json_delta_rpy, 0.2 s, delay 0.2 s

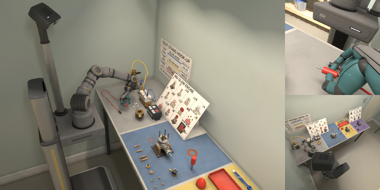R 403 116 46, 5 -49 -87, -100 -9 -1, 1, tips 15 29 90, 15 47 92, 5 37 54. Base. Camera -76 -1192 1108, 35 75 -57, 91 -41 2

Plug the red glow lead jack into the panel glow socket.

{"arm": {"position": {"x": 14.6, "y": -5.2, "z": 20.6}, "rotation": {"roll": 7.2, "pitch": -1.7, "yaw": -5.0}, "grip": 0.00}}
